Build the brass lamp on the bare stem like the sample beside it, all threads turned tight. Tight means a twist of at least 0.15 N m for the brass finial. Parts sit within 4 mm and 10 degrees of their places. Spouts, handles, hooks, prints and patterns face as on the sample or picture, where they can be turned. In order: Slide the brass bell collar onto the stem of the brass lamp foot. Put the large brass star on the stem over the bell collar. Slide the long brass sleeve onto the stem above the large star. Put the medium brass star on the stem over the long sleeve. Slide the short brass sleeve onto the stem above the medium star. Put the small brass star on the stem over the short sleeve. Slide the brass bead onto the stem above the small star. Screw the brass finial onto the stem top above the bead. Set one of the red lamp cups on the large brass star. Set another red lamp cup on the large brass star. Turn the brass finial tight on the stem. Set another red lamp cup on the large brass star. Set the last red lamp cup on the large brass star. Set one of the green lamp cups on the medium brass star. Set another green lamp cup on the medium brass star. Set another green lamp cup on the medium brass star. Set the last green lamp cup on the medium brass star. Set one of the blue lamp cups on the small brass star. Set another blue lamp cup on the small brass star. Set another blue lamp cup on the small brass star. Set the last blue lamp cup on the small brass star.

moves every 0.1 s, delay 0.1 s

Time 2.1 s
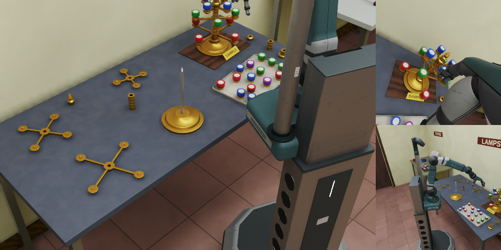C541 R553724686500600500465500594096t515488623i524605624m506606625e597638584

hold
hold
hold
R510508505500505502500t500502501i500497501m500498500
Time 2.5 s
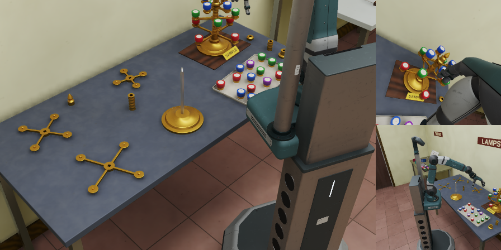C541 R553724686500600500465500594096t515488623i524605624m506606625e597638584

R519516510500510504500t500511501i500485501m500488500
R527523515500513505500t500512501
R532527517500515506500t500512501i500488500m500488500
R535529519500517506500t500509501i500490500m500488500
